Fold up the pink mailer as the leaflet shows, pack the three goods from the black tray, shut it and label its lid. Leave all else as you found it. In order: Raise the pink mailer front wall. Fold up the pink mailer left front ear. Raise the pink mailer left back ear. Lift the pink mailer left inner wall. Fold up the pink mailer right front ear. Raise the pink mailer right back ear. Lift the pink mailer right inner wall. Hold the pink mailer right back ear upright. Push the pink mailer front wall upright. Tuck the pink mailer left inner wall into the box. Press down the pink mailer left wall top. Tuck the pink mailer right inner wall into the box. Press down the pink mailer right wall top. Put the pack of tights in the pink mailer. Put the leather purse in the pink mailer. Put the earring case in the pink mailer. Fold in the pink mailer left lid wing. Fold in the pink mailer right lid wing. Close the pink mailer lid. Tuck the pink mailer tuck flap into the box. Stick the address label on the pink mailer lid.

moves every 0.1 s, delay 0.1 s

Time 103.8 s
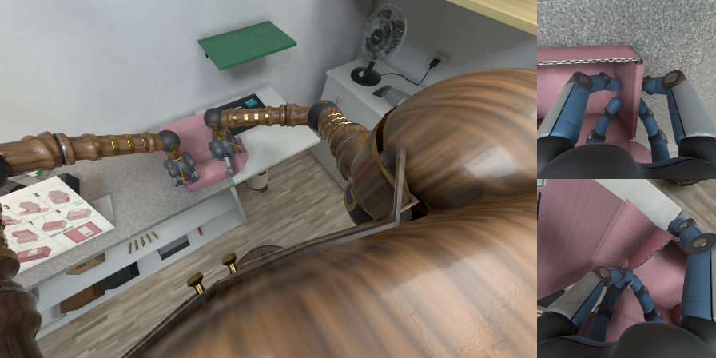C562 R448705387498600503404499473000t500503672i601495680m497520678r486501680e552620372 L398707359482598500467494406035t500530677i528498676m502475676r472502676e365575291

Ri497499501 Li493504498m495508497r512496495
Ri495499501 L498506497500500499500t500492496i490502496m497510495r513498494
Ri494498501 L498506497501500498500t500491496i488502495m497512494r514498493
L498507497502500496500
L498507497502500494500t500490496i487503494m497513494r515497493
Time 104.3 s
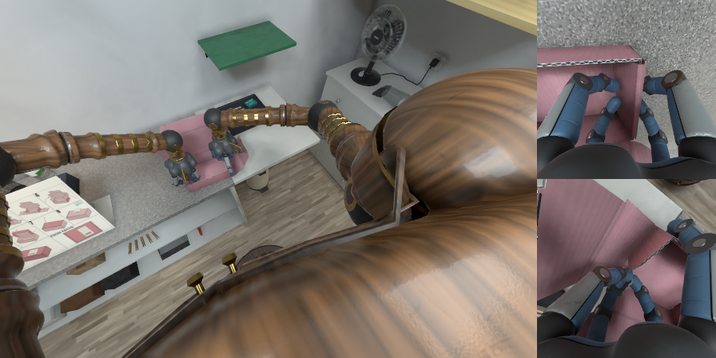C562 R448705387498600503404499473000t500503672i599494680m497520678r486501680e552620372 L398707360482598500467494406034t500529677i527497675m503475675r473503676e365575290

Ri497500501 L498506496502500494500t500490495i486503493m497514493r516497492
L498506496502500494500
L498506497503500493500t500490495i485504492m496515492r516497492e490508487
L498506497504500492500e489509485
L498506497504501492500t500490495i484504491m496516491r516497492
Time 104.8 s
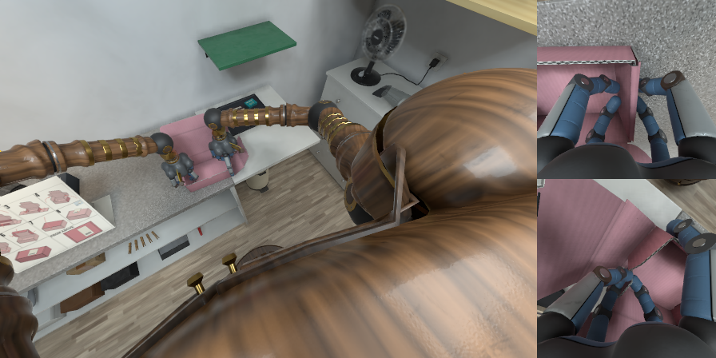C562 R448705387498600503404499473000t500503672i599494680m497520678r486501680e552620372 L397708359495600506466504406028t500526675i524496674m504478674r478503674e357577281

L498505497504501492500t500490495m496516491
L498504497503500492500i484504491m496517491r515497492
L499504497503500492500t500491496m496517491
L499503497504501492500t500492496i484503491m496517490r514496492
L499502497504501493500t500492496m497517490r515495492
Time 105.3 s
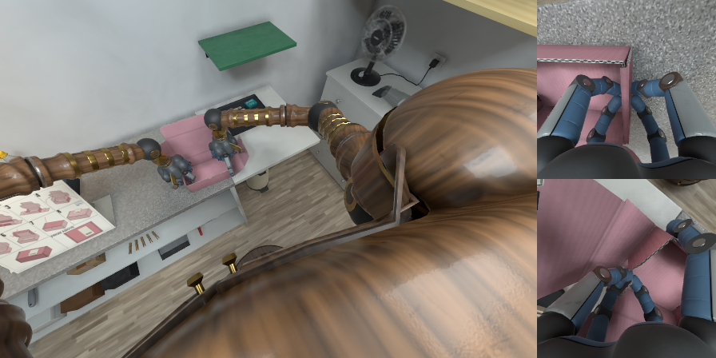C562 R448705387498600503404499473000t500503672i598494681m497520678r486501680e552620372 L397710359509599511466514407020t500521673i520497672m504481673r482504672e352582273

L499502497i484502490m497518489r515495491
L500502498501500498500t500492495i484502490m498519488r515495490
Li483502490r516495491
Lt500492495i483502489m498520487r516494490
Li484502490m498518488
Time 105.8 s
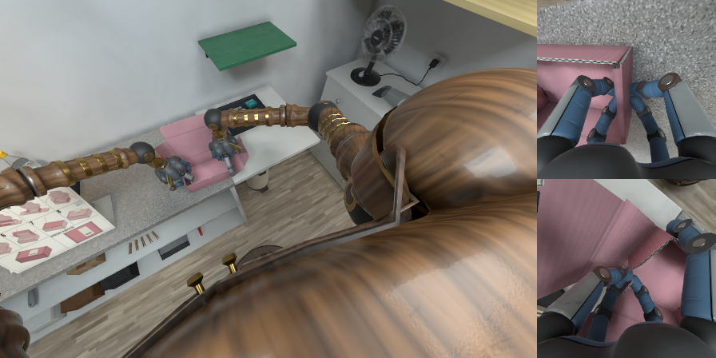C562 R448705387498600503404499473000t500503672i598494681m497520678r486501680e552620372 L396710358515598515467519408012t500517671i516497670m503485671r485504670e349585268

L501500498499500501500t500495497i487502492
L501501498497500506500e510494518
L502502499495499511500
L503503500493499514500
L502504500493499514500m498515490
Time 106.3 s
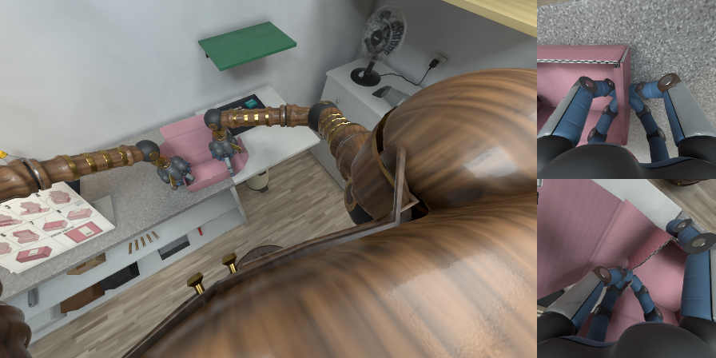C562 R448705387498600503404499473000t500503672i598494681m497520678r486501680e552620372 L396711358503600509466510406010t500517670i515497670m503486670r486504670e355580278

L502505500494499513500i488501493
L501506499494499513500m499514491e523506526
L501507499495499511500e521512522
L501507499496499509500e517514516
Ri495499501 Lt500493496i487503492m496514492r514495491e511513509
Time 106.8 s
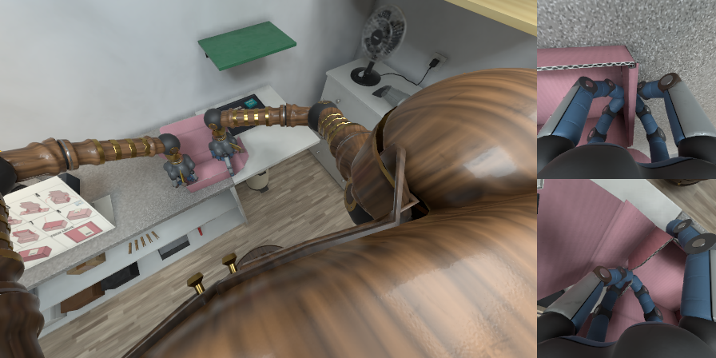C562 R448705387498600503404499473000t500503672i598494681m497520678r486501680e552620372 L396711359481598499467492406011t500518671i515497670m504487669r486505670e364580289

L500507498499500502500
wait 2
L499505498t500495497i490502494m497510494r510496494
L499503497t500498499i497501498m499503498r503499498
L499501497500499500500t500501500i501500500m500499500r499500500
L500498498500499499500t500502500i501500500m500499500
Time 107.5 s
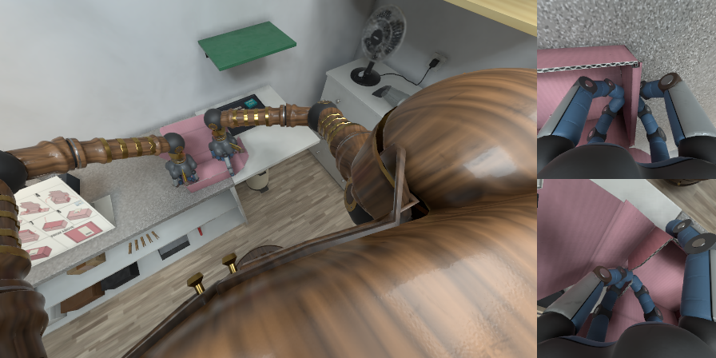C562 R448705387498600503404499473000t500503672i597494681m497520678r486501680e552620372 L396711359478598498467491406012t500518671i515497670m504487669r486506670e365580290

L500495498501500498500t500502500i501500500m500499500r498500500
L501489498502500496500t500503500i502500500m500498500r497500500
L501473499503500494500t500507502i507501502m499491502r490499503
L498458498503501493500t500511505i513502505m498486505r485497506e482476482
L490455494t500512506i515502507m497484507r484496507e482473480
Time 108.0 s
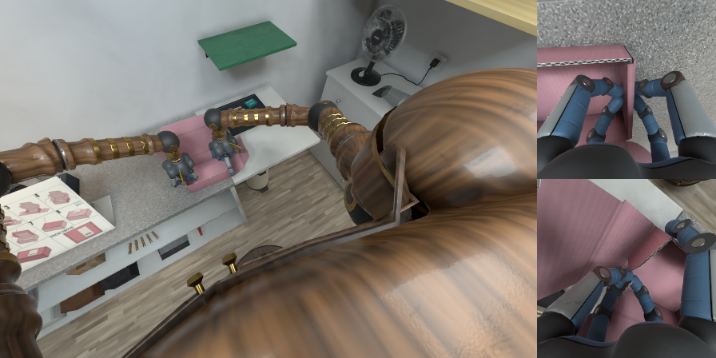C562 R448705387498600503404499473000t500503672i597493681m497520678r486501680e552620371 L397705358484599500467495406021t500523671i519497671m504482670r482506670e361577284

L484462491501500498500t500509505i512502506m497487506r488496505e485478482
L489479494t500506503i508502504m498492504r492497503e492488489
L496493498m499495502
L500500499t500502501i503501501r497499501
hold
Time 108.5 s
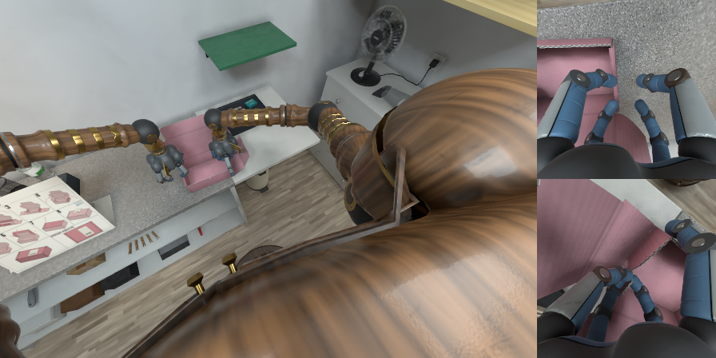C562 R448705387498600503404499473000t500503672i597493681m497520678r486501680e552620372 L392690356489599503466499406052t500536678i536500678m501464678r464500678e354566277

Lt500501500
Li501500500
hold
L500500499
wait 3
R503500500 L500502497500499500500
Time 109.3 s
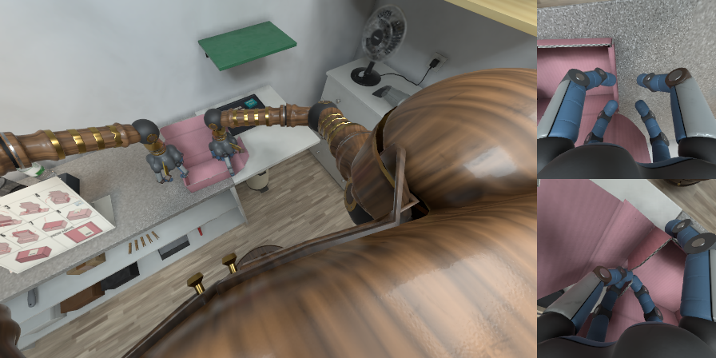C562 R448705387498600503404499473000t500503672i597493681m497520678r486501680e552620371 L392690356489599502466498406054t500537679i538500679m500463678r463500678e354566277

R505501501 L500505495
L500508496501499500500
R502500499 L500509498
L500508499
L501506500
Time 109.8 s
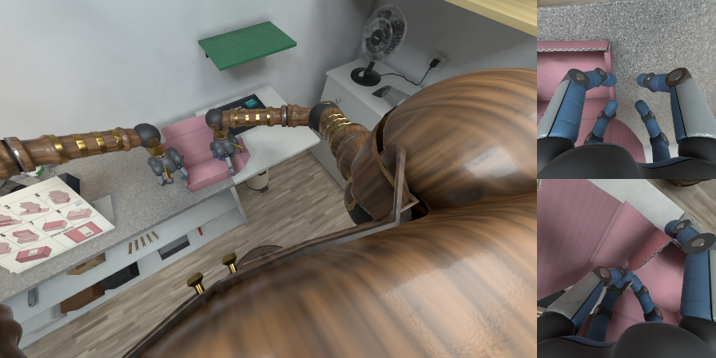C562 R449706387498600503404499473000t500503672i596494681m497520678r486501680e553620371 L391694355489599503468499405054t500537679i536501678m500463678r463500678e353569276

L500506499500500500500
L499505499i503498502
Li505498503
Li505498504m500499501
L499505499i506498504
L499508499i506497504
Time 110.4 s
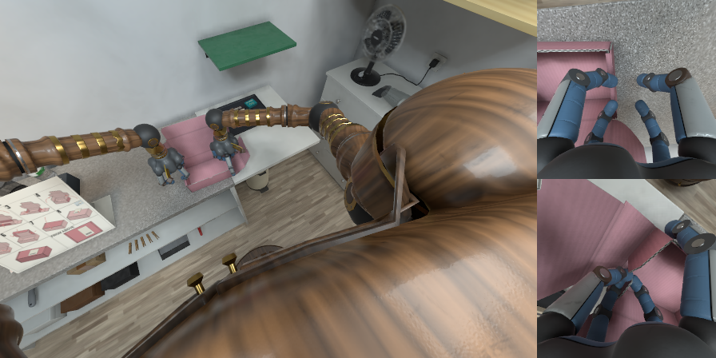C562 R449706387498600503404499473000t500503672i596494681m497520678r486501680e553621372 L391694355490599503467499405054t500537679i535501677m500463678r463500678e353570276

L499512499i507497504
L498516499i508497505m500498501e506509508
L498518499i510496505m501497501
L497518499i511495507
Li513494507m503496502
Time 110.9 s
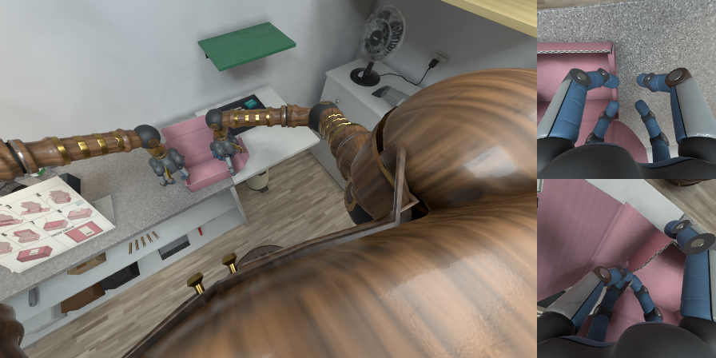C562 R449706388498600503404499473000t500503672i596494681m497520678r486501680e552621372 L391695356492600503467500406053t500537679i532503675m497465677r463500678e352571277

Li515493508m504495503
Li516492509m505494503
Rt500499500i502500501m500506500r501500500 Li517492510m505494504
Rt500499500i507500499r501500500 Li518491510
Rt500501500i509501498m500507500r501500500 Li519491510m506493504
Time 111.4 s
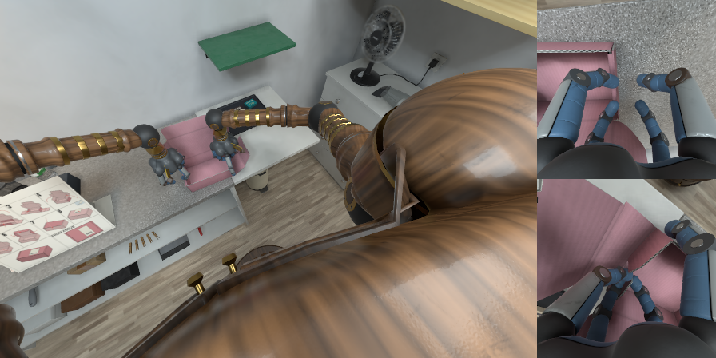C562 R449706388498600503404499473001t500502672i597493681m497522678r485501681e552621373 L391695357492600503467500406053t500537679i533503676m498464678r463500678e352571277

Rt500501500i509500498m500507500r501500499 Li520490510
Ri509503498m501507500 Li521490509m506493503
Ri509504497m502506499 Li522490509m506493503
Ri509505497m502508500 Lm505493503
Rm502509501 Li523490509
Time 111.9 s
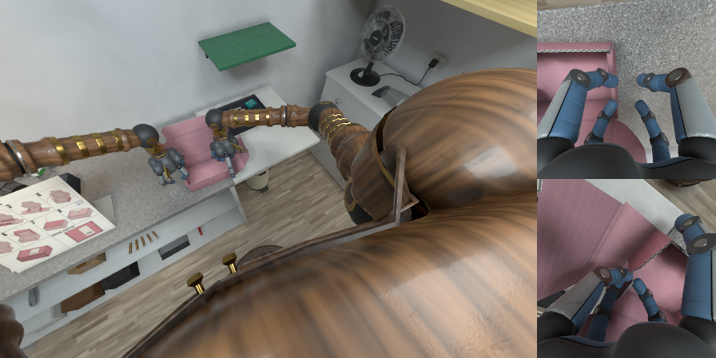C562 R449706388498600503404499473011t500502673i612498678m499533677r485501681e552621373 L391695357493600503467501406055t500537679i534502677m502462679r463500678e352571277

Rm501511502 Li523489509
Ri501501499m501509502 Lm502494502
Li524489509
Li524488509m501494502
Rm500501500
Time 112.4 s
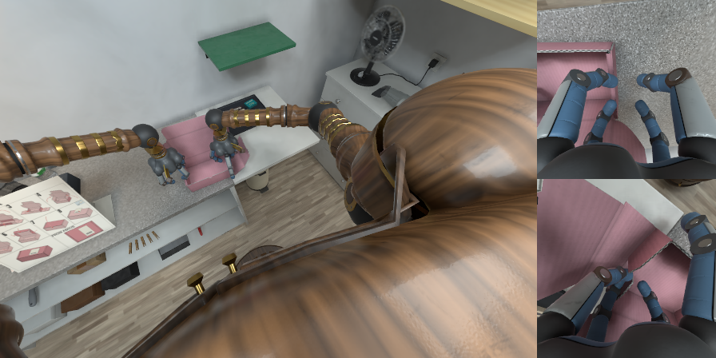C562 R449706388498600504404499473022t500502673i616500676m500545679r485501681e552621373 L391695357493600503467501406056t500537679i534501677m502461679r463500678e352571277

Li525488509
Lm500495502
R500500501 Li526488509
Lm499496502
Li527488509
R499501501
Lm498496502
Li528487509m498497502
R500489499 L498515499
R502470497 L498510499i529487509m497497502
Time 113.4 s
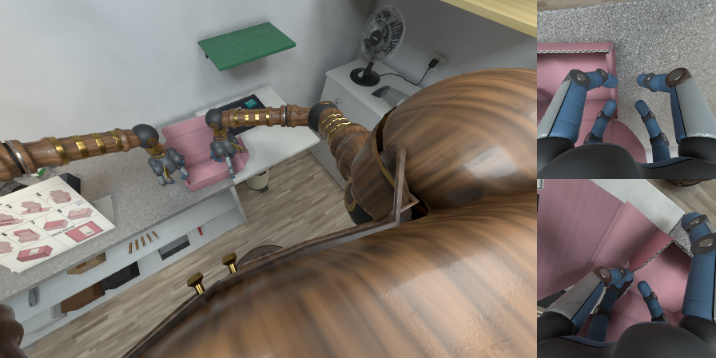C562 R449706389498600503404499473023t500503673i616500676m500545679r485501681e552621373 L391695357493600503467500406056t500537679i534501677m502461679r463500678e352571277

R507458493 L499508499
R512456488e513482508 L500508500i528489507m497499500
R521462487 Lm499501499
R532469489 Lm501503498
R540475492 L503510499
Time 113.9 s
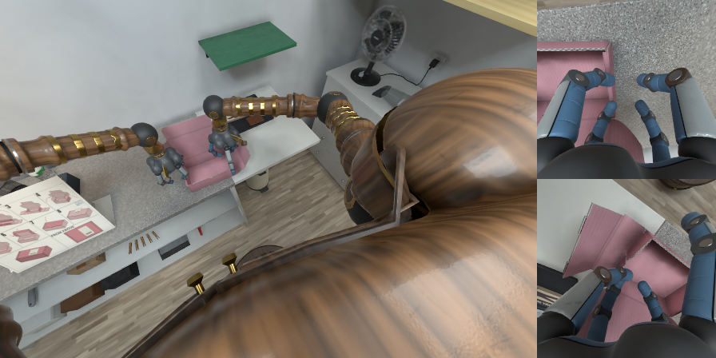C562 R457685383498600504404499473023t500503672i616500676m500545679r485501681e565612375 L391693356492600502467499406058t500537679i539498679m499459680r463500678e353570276

R543480494 Li525491506m501502499
R534486496 L503510500
R516494498
Li525493506
R499501500 Li525493506
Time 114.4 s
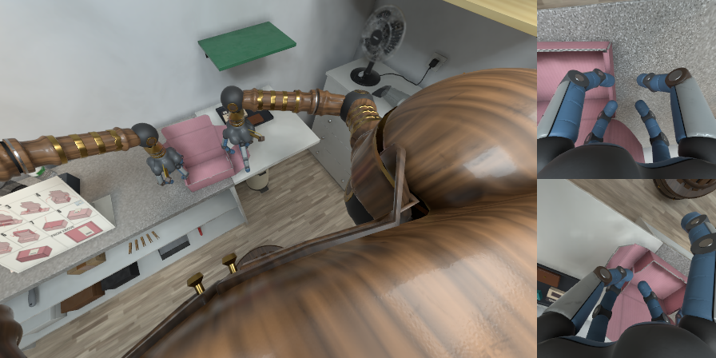C562 R471677381497600504404499473023t500503672i616500676m500545679r485501681e577611373 L390693356491600502467499406056t500537679i538497679m500462679r463500678e352570276

R500500500500500499500 Li525494506
Rt500494503m500503501r497500501 Li525494506
Rt500468513i498500501m500519504r473500507 Li525495506
Rt500430516i496500502m500542505r441500507
Rt500410506i495500503m500550501r424499501 Li524495506
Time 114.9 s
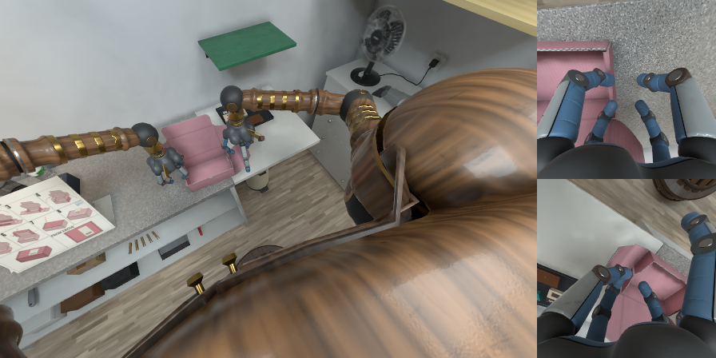C562 R472677381499600504404500473038t500493678i616500676m500550681r478501683e577610373 L391694356491600502467499406056t500537679i539498679m500462679r463500678e353570276

Rt500425494i495500502m500546495r433499492 Li524495506
Rr457499490 Li524496506
R500500499t500481493
Rt500491497
Li524496506
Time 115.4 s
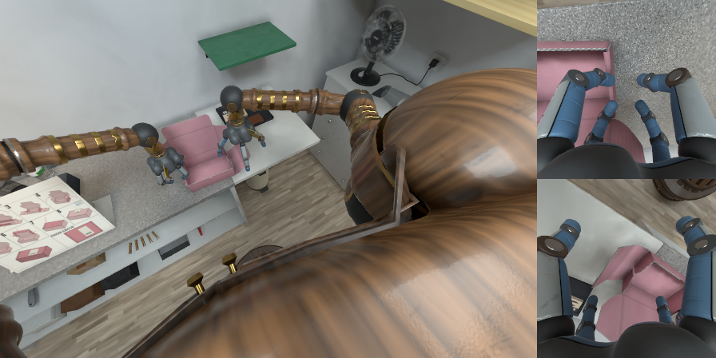C562 R472677381499600504404500473195t500392679i609500679m500609679r392500680e577611373 L391694356491600502467499405056t500537679i538499679m500462679r463500678e353570276

Rt500503500i498500499m500499499r499500498 Li524497506
Rt500513504i488500504m500488504r510500503
Rt500524507i484500504m500484504r516500504
Rt500525506i484500504m500484504r516500504
Rt500525504i484500503m500484503r516500503
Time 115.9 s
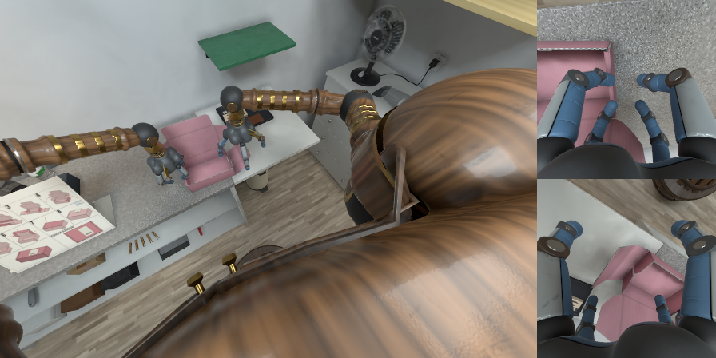C562 R472677381499600504404500473170t500407684i597500682m500597682r402500682e577611373 L391694356491600502467499405056t500537679i538499679m500462679r463500678e353570276

Rt500520502i484500502m500484502r516500502 Li524497506
Rt500517501i484500502m500484502r516500502
Rt500512499i484500501m500484501r516500501 Li523498506
Rt500509498i484500500m500484500r516500500
Rt500508498i484500500m500484500r516500500
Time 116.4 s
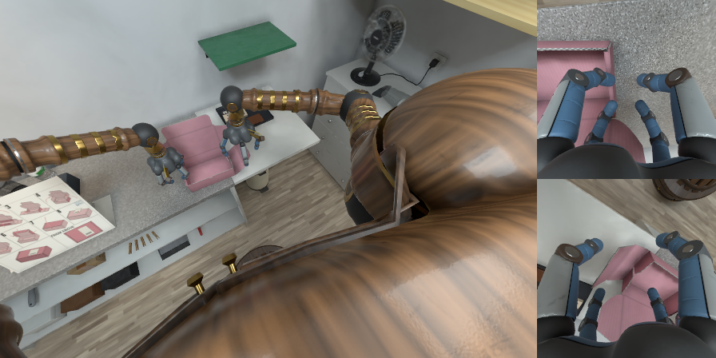C562 R472677381499600504404500473121t500435687i575500685m500576685r423500685e577611373 L391694356491600502467499405056t500537679i538499679m500462679r463500678e353570276

Rt500510497i484500499m500484499r516500499 Li523498507
Rt500510496i486500498m500487498r515500498
Rt500509496m500491498r511500498
Rt500508496i493500498m500493498r508500498
Ri495500498m500494498r506500498
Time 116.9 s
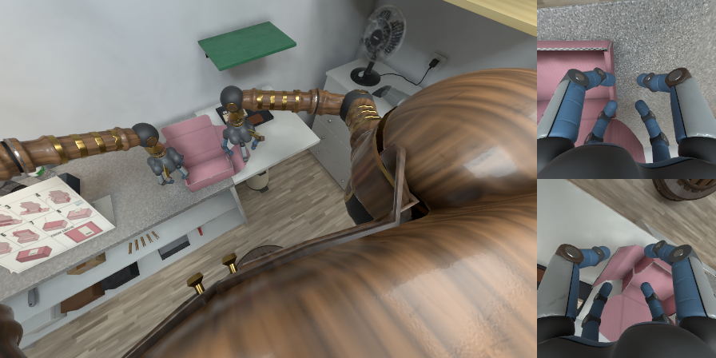C562 R472677381499600504404500473084t500450682i553500683m500554683r446500683e577611373 L391694356491600502467499405056t500537679i538499679m500462679r463500678e353570276

Ri495500498m500495498r505500498 Li523498507
Ri496500498m500496498r504500498 Li523499507
Ri496500498m500496498r504500498
Rm500497498
R500499498
hold
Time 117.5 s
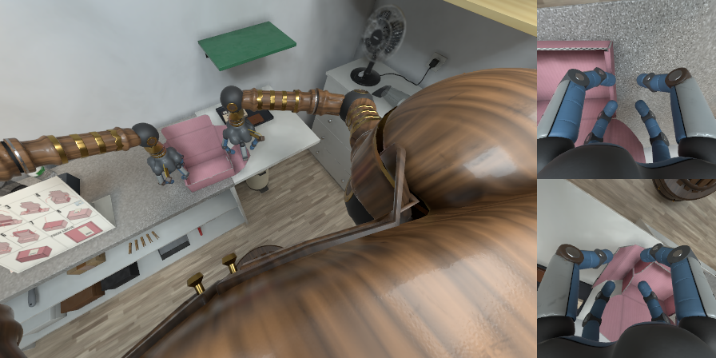C562 R472677381499600504404500473070t500455679i545500679m500545679r455500679e577611373 L391694356491600502468499405056t500537679i538500679m500462679r463500678e353570276

R502500503499502501500
R509502513497507504500e514504494
R516504521495511507500e524508489
R519504524494512508500
R518505523494512507500
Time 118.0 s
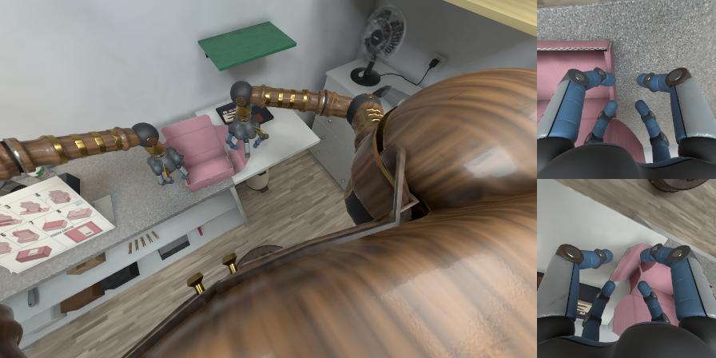C562 R476678387492600499402492485070t500455679i545500679m500545679r455500679e583612370 L391693356491600502468499405056t500537679i538500679m500462679r463500678e353570276

R516506521494513507500 Li523499507
R515508520495513507500
R512511517495512507500
R510514514495512508500
R507519510495513508500
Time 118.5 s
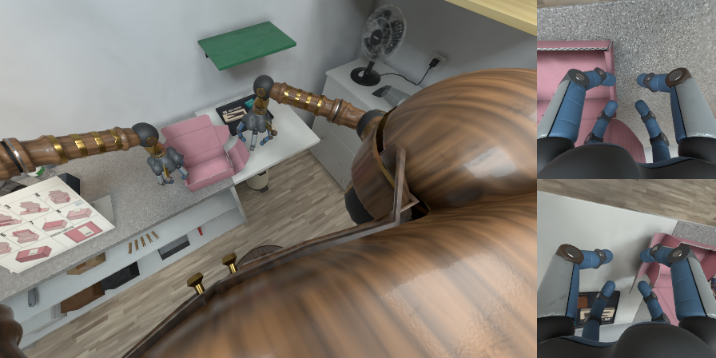C562 R484683399475596491404476513070t500455679i545500679m500545679r455500679e595623359 L391693356491600502468499405056t500537679i538500679m500462679r463500678e352570276

R505524507495513507500e506521482
R503527505495512507500e503521482
R496522500496510506500
R480506491498506502500
R469492484501502499500
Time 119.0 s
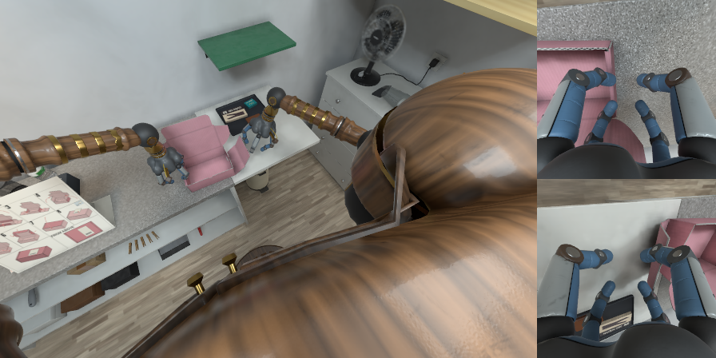C562 R484695401462592488411468533070t500455679i545500679m500545679r455500679e597633350 L390694356491600502468499405056t500537679i538500679m500462679r463500678e352570276

R469487484502500497500
R473488486502500496500e480491517
R475488487502500495500
R474491486502500497500
R467496483500500501500
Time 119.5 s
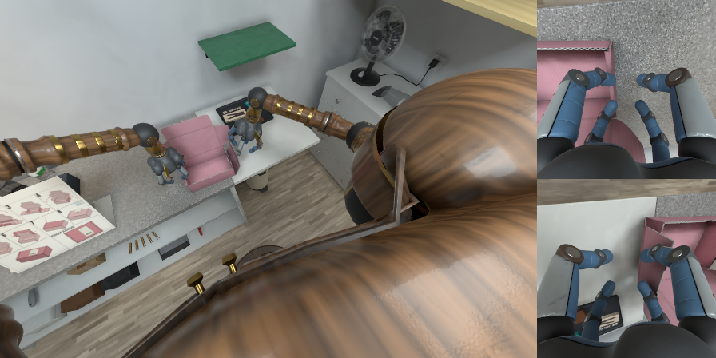C562 R468689393469595492410473533069t500455679i545500679m500544679r455500679e587631358 L391694356491600502468499405056t500537679i538500679m500462679r463500678e353570276

R464503482498500505500
R468512484495499511500e487519491
R474518488494499514500i501501500
R481519491495499511500
R484517491498500505500
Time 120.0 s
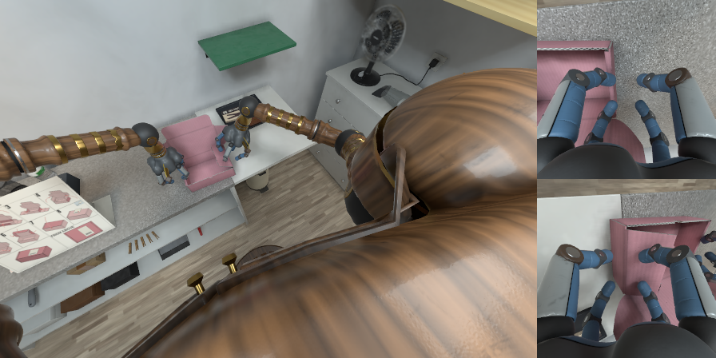C562 R452693385455588484414462534070t500455679i542498678m500544679r455500679e579638355 L391694356491600502468499405056t500537679i538500679m500462679r463500678e353570276

R486515492502501497500i504503501
R489513494506501490500i505502501 Li524498507
R492510496508501485500i504500501
R495507496507501486500i503499501
R498504497504501492500
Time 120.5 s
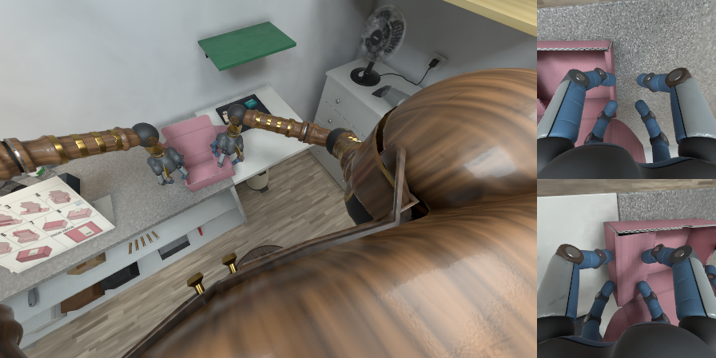C562 R446700383469595492409473533070t500455679i546502678m500544679r455499679e568637360 L391694356491600502468499405056t500537679i538500679m500462679r463500678e353570276

R499502498i501498501r501502499
hold
R500501499
R500502499501500499500i496498500m500495500
R499504499503500496500i495498500
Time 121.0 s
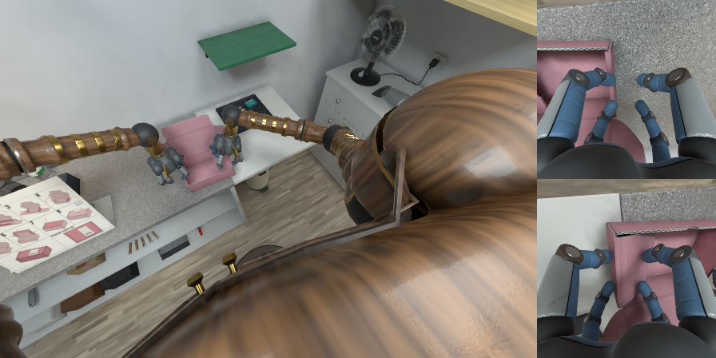C562 R446701383471595493409475533070t500455679i546502679m500544679r455500679e567636360 L391694356491600502468499405056t500537679i538500679m500462679r463500678e352570276

R499505499504500494500i494498500m500495500r499500500e488492508
R499505499504501493500i494499500m500495500e487491509 Li524499507
R500505499504501493500i494500499m500495500
R500505499504500493500i494500499m500495500
R500505500504500493500i499500500m500495500
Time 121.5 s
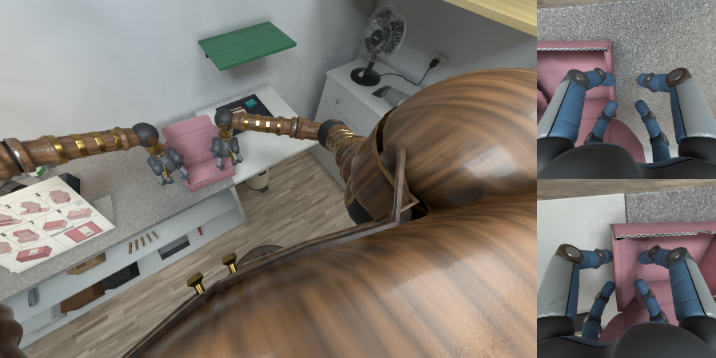C562 R447703383482598499407483532062t500455679i540501679m500536679r454500679e562633363 L391694356491600502468499405056t500537679i538500679m500462679r463500678e353570276

R499505500504501493500m500495500
R500505500504501492500m500498500
R500505499504501492500t500506498i492499497m500493497r508500498
R500505499504500493500
R501506500504500493500r506500498
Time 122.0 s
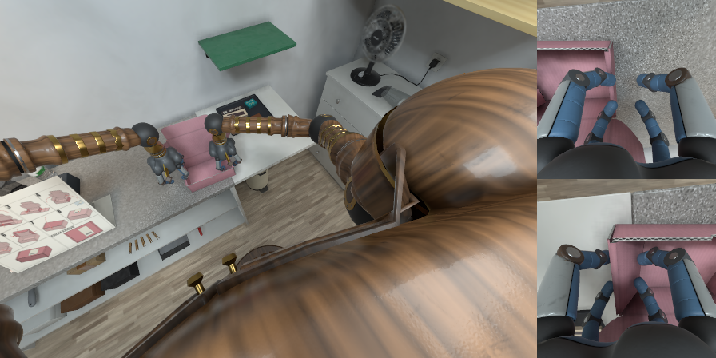C562 R447706383496600506406494533054t500458678i536500678m501532678r458500678e554630366 L391694356491600502468499405056t500537679i538500679m500462679r463500678e353570276

R501505500503501492500i496500499m499495498r504500499 Li524500506
R500505499503501492500m499497499r501500500
R500505500504501493500
R500506500504500493500
R501505500503500494500
